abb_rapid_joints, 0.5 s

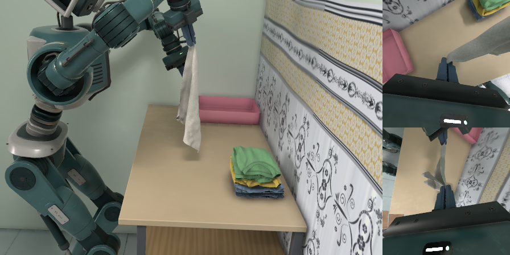R joints 134 39 -93 99 -61 82 -58, 431 -91 428, 32 33 -89, 76 47 45, 2. L joints 112 37 -95 121 81 -78 -135, 447 79 252, 49 -13 -86, -60 -76 -23, 2. Torso joints 340. Base. Camera 340 -1385 646, 8 93 -37, 100 -6 6
T_ROB_R: MoveAbsJ [133.5,39.2,-92.6,99.3,-60.5,82.3,-58.3], vmax, fine, tool0;
T_ROB_R: g_MoveTo 1.5;
T_ROB_L: MoveAbsJ [112.4,37.2,-94.6,121.4,80.9,-78.1,-135.0], vmax, fine, tool0;
T_ROB_L: g_MoveTo 1.5;
Set_torso [339.5];
Set_base [0.0,0.0,0.0];

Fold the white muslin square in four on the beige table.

T_ROB_R: MoveAbsJ [133.5,42.2,-92.9,100.3,-56.2,84.2,-51.3], vmax, fine, tool0;
T_ROB_R: g_MoveTo 0.0;
T_ROB_L: MoveAbsJ [115.9,39.3,-89.8,117.4,95.5,-84.3,-145.5], vmax, fine, tool0;
T_ROB_L: g_MoveTo 0.0;
Set_base [0.0,-0.1,0.0];
